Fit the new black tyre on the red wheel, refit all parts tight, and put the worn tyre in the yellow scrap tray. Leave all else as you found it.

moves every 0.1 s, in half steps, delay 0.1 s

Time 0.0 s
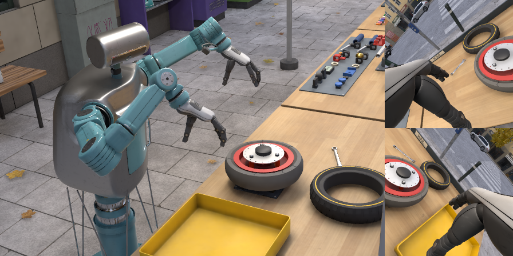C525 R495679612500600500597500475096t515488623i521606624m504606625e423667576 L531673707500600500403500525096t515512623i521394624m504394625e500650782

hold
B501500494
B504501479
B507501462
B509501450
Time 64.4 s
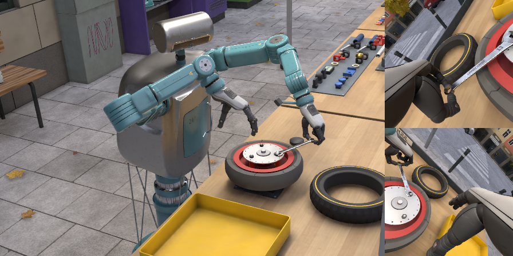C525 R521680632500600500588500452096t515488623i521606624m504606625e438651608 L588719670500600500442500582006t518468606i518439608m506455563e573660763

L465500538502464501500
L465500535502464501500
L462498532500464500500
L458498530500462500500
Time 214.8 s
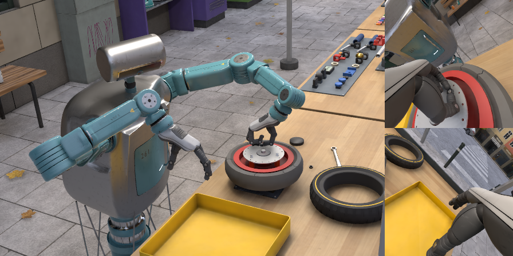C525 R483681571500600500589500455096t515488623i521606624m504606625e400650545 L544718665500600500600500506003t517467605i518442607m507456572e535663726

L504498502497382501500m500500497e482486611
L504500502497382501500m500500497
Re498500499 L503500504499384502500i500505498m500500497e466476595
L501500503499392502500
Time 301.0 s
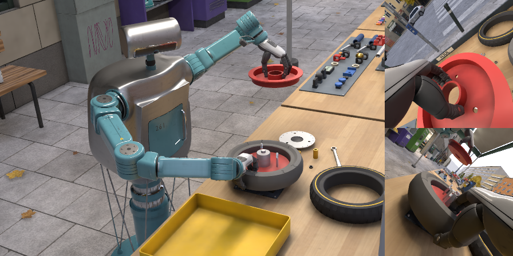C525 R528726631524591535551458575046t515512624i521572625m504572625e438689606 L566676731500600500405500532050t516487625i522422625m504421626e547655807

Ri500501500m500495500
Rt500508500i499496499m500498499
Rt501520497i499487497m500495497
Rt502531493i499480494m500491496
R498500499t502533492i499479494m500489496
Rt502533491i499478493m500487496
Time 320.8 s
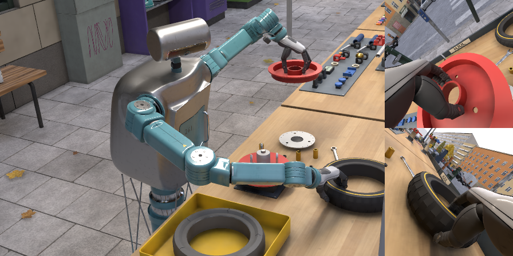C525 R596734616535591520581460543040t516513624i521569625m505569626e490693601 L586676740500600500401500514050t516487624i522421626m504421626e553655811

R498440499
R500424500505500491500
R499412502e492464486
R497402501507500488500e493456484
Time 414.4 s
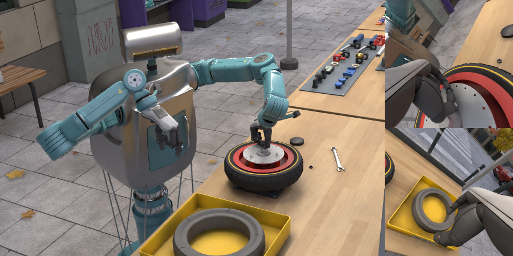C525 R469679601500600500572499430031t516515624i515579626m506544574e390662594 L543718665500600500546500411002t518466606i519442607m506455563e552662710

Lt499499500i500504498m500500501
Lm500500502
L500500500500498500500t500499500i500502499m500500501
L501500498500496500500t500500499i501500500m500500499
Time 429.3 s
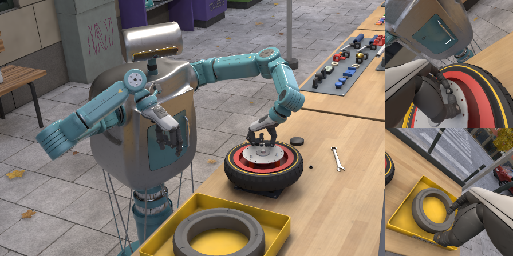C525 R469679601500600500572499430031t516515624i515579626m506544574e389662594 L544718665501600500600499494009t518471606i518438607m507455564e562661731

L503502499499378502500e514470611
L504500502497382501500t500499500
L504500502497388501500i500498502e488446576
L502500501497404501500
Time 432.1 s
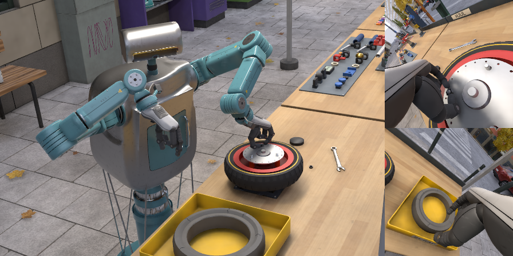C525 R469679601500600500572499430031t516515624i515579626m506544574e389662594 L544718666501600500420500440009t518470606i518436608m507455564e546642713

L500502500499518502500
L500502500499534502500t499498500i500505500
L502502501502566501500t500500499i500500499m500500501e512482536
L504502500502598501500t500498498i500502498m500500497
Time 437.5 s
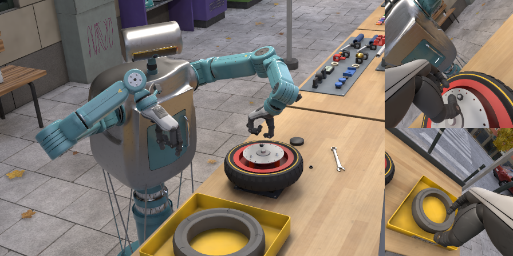C525 R469679601500600500572499430031t516515624i515579626m506544574e389662594 L543708665500600500579500438009t518470607i518435608m506457573e555658716

L496490507t500502500i500499500
L491476513
L486458522i500499500
L483448527m500500501
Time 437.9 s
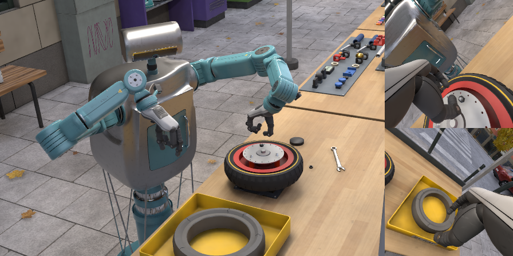C525 R469679601500600500572499430031t516515624i515579626m506544574e389662594 L542705667500600500579499438011t518472607i518434608m506457574e556655719

Re500500500 L486456525e501472523
L490470518
L493486508
hold
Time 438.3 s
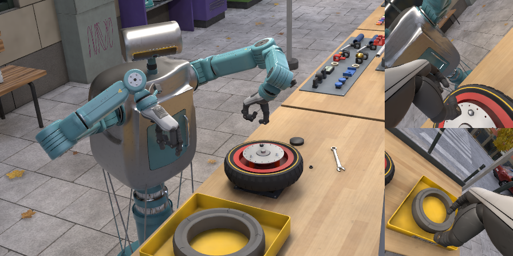C525 R469679601500600500572499430031t516515624i515579626m506544574e389662594 L540697672501600499579499438012t518472607i518434608m506457574e556651723

hold
hold
B500500499
B501499489
B502497473
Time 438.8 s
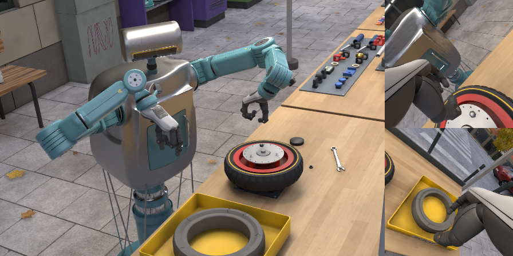C525 R468679601500600499571499429031t516515624i515579626m506544574e388662594 L539696670500600500578500437012t518472607i518434608m506457574e556651721

B502495459
L499498497 B502494456
L500498500 B502496466
B502498484
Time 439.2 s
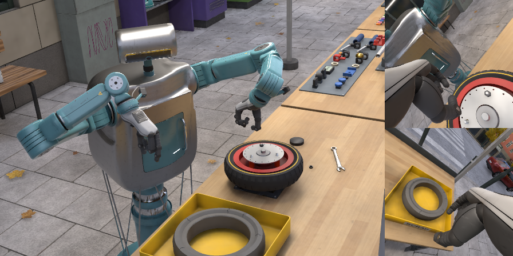C525 R451679595501600500562499421031t516515624i515579626m506544574e372662599 L530696656500600500570500428012t518472607i518434608m506457574e554651704

hold
hold
hold
hold
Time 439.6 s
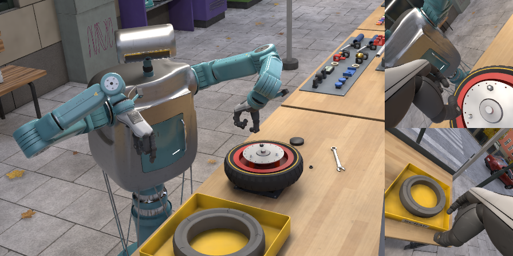C525 R451679595500600500562499421031t516515624i515579626m506544574e371662598 L531696655500600500569500428012t518472607i518434608m506457574e554651703

hold
L507506508500498500500
L517512519500496500500
L534524537500492500500
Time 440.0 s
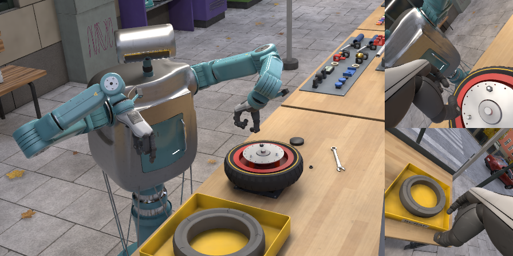C525 R451679595500600500562499421031t516515624i515579626m506544574e371662598 L532697657500600500570500429012t518472607i518434608m506457574e555652705

L551536553500486500500e539516562
L561546568500482500500e541518580
L568550576500482500500e538524588
L571552578502482501500e533532589
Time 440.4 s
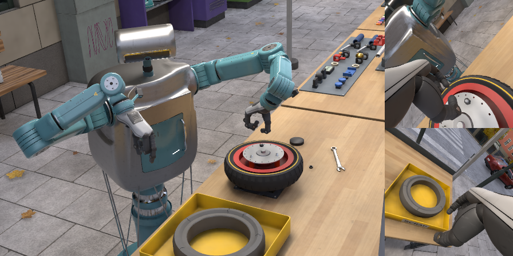C525 R451679595500600500562499421031t516515624i515579626m506544574e371662598 L544707670500600499578499438012t518472607i518434608m506457574e564656721

L571552578502480501500e526534585
L571552578500480500500e519532586
L569554577500482500500e512530577
L563562569501484498500
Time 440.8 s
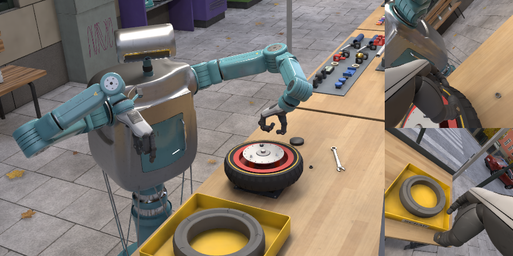C525 R451679595500600500562499421031t516515624i515579626m506544574e371661599 L560718687500600499586500450012t518472607i518434608m506457574e568663739

L553570557501486498500
L534580537503490499500
L517582519
L506564506
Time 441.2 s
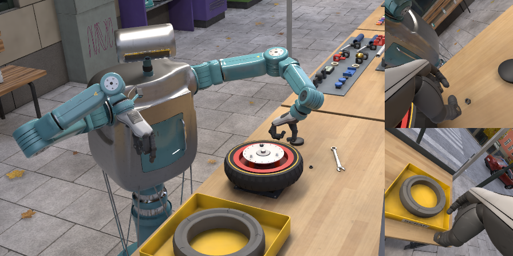C525 R451679595500600500562499421031t516515624i515579626m506544574e371661599 L568735696500600501590501456012t518472607i518434608m506457574e569671746

L502538501498500499500e501506494
L498516499e500498500
L498504499
hold
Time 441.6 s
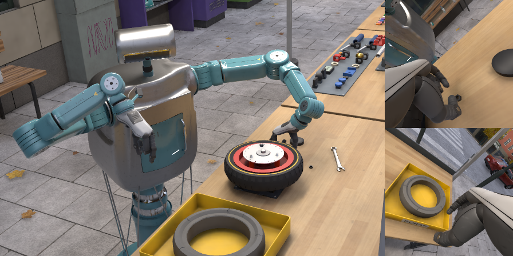C525 R451679595500600500562499421031t516515624i515579626m506544574e371662598 L568740696500600500590500456012t518472607i518434608m506457574e569672745

hold
L501512498500494500500
L500526496500486500500
L500530496500486500500
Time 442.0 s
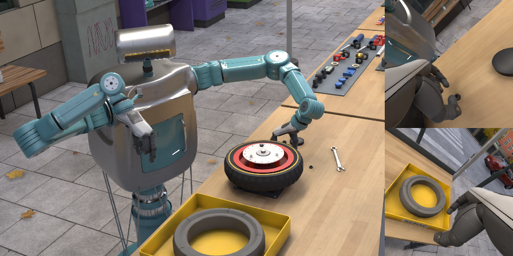C525 R451679595500600500562499421031t516515624i515579626m506544574e371662598 L568742695500600500592500461012t518472607i518434608m506457574e569673745

L501528498500492500500
L500526500
L500522500
L500514500
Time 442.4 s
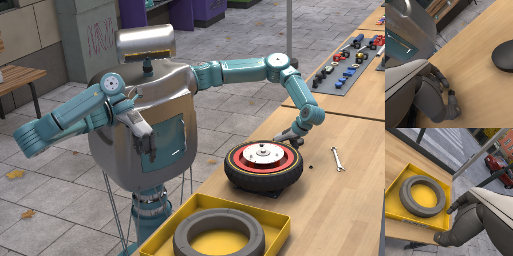C525 R451679595500600500562499421031t516515624i515579626m506544574e371662598 L568748695500600500593500464012t518472607i518434608m506457574e569675744

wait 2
Lt499500500
Lt500497500i500502501
Lt500495500i500504501
hold
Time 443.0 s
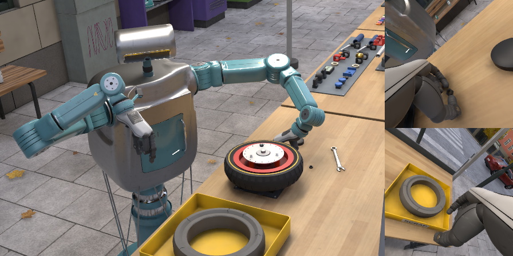C525 R451679595500600500562499421031t516515624i515579626m506544574e371662598 L568748695500600500593500464009t518470606i518436607m506457574e569676744

Li500504501
Lt500498500i501504500
Li501505500
Lt500498500
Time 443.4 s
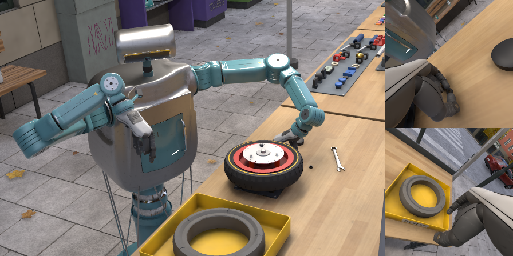C525 R451679595500600500562499421031t516515624i515579626m506544574e371662598 L568748695500600500593500464003t518467606i519440607m506457574e569676744

Lt500497500i500504501
Lt500500499i500501500m500500499
Lt500498498i500502498m500500497
Li500503498
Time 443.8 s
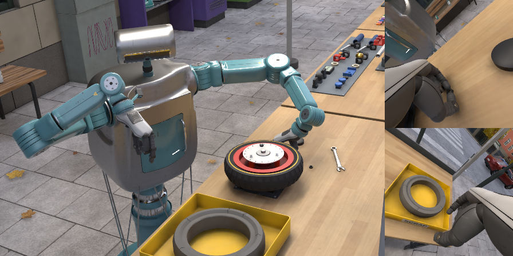C525 R451679595500600500562499421031t516515624i515579626m506544574e371662598 L568748695500600500593500464002t518466606i519441607m506457573e569676744

Lt500496499i500504499m500500497
Lm500500497
Lm500500497
Lm500500497
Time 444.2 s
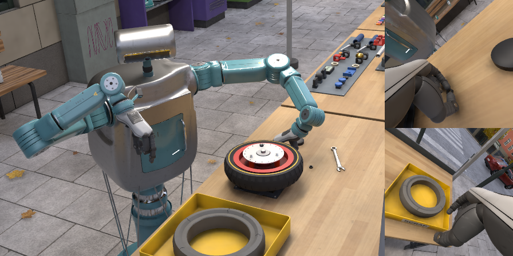C525 R451679595500600500562499421031t516515624i515579626m506544574e371662598 L568748695500600500593500464002t518466606i518441607m506457569e569676744

L501502498m500500497
L501494498
L501486498m500500497
L500474500
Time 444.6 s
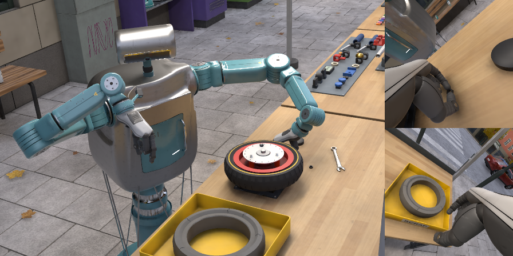C525 R451679595500600500562500421031t516515624i515579626m506544574e371662598 L568747695500600500593500464002t518466606i518442608m506457566e569675744

L499462502
L500438500i501505498m500499498e498474512
L500414500e497462510
L500394500500498500500
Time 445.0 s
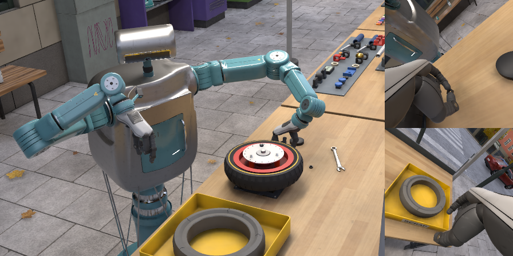C525 R451679595500600500562499421031t516515624i515579626m506544574e371662598 L568734695500600500593500464002t518466606i518442608m506456563e569670747

L499384497500494500500
L493394492502480501500
L488414484502462501500
L483448477500442500500e495484525
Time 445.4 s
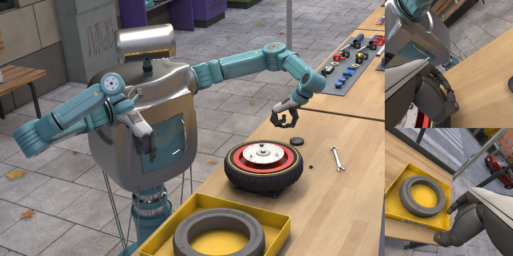C525 R451679595500600500562500421031t516515624i515579626m506544574e371662598 L567712693500600500598500478002t518466606i518442608m506456563e568664750

L478476470500428500500e494492536
Re496498503 L476492469499422502500e493500542
L476500469499420502500e492510548
L477502467499420502500e490510547
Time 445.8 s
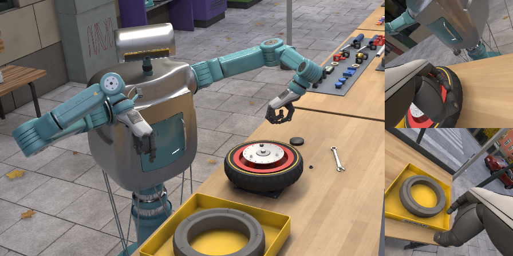C525 R451679595500600500561500421031t516515624i515579626m506544574e371661599 L562709687500600500594499533002t518466606i518442608m506456563e566663758

L477500467500420500500
L476500469500420500500
L476502469498420499500
L476502469497422501500
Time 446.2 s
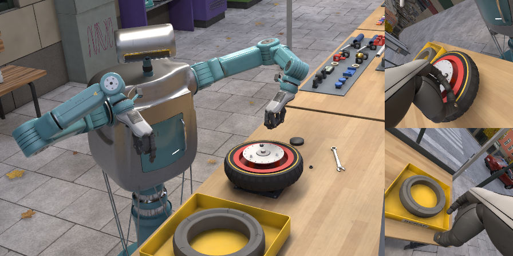C525 R451679595500600500562499421031t516515624i515579626m506544574e371661599 L557709680501600501560499580002t518466606i518442608m506456563e564665767

L476500469497422501500
L476500469500420500500e495488509
L474500468500420500500e500478491
L474500468499420502500e504470472
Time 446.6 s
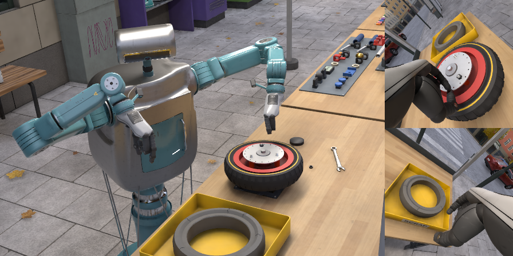C525 R451679595500600500562499421031t516515624i515579626m506544574e371661599 L552709673501600501507499600002t518466606i518442608m506456563e564663768

L477500467499420502500e508462456
L477498467498420499500e507448433
L477500467498420499500e503440412
L477500467499420502500e495438397
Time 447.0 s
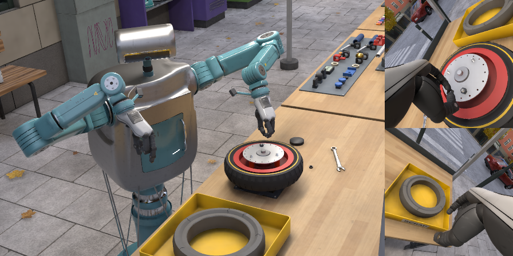C525 R451679595500600499562499421031t516515624i515579626m506544574e371661599 L546709666501600501451500587002t518466606i518442608m506456563e565653754

L477500467499418502500e487442383
L476500469498418499500e476446377
L476500469498420499500e466456376
L477500467500420500500e458466381
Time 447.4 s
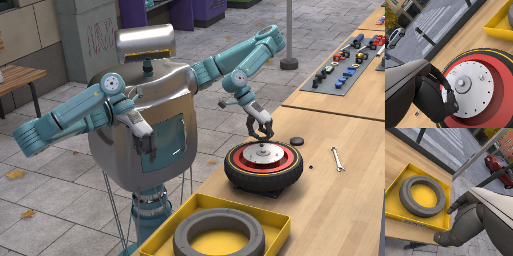C525 R451679595500600499561499421031t516515624i515579626m506544574e371661599 L542709660500600500411500545002t518466606i518442608m506456563e560642729

L475500466500420500500e454478388
L474500468500422500500e451490398
L476500469500422500500e450496408
L478500470500426500500e445492422
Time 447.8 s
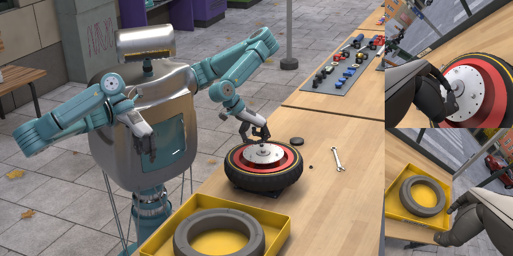C525 R451679595500600500561499421031t516515624i515579626m506544574e371661599 L536709653500600500401500488002t518466606i518442608m506456563e549639707

L479500472500434500500e443488434
L486504481498454499500
L493508492498476499500
L499508497500490500500
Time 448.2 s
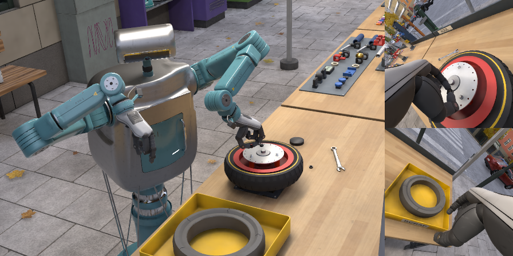C525 R451679595500600500562499421031t516515624i515579626m506544574e371661599 L533710649500600500411500454002t518466606i518442608m506456563e541638697

hold
hold
hold
L500510500
L499520497
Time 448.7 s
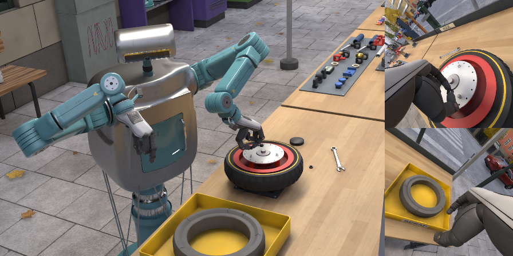C525 R451679595500600500562499421031t516515624i515579626m506544574e371661599 L533710648500600500412500453002t518466606i518442608m506456563e541639696

L499524497500502500500
L499522497
L501518498
L501512498
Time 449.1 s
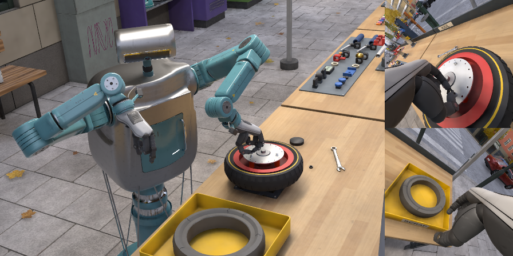C525 R451679595500600500562499421031t516515624i515579626m506544574e371661599 L533715648500600500411500454002t518466606i518442608m506456563e541641695

L500508500
L500506500
L500504500
Lt501496499i501505497m500499499
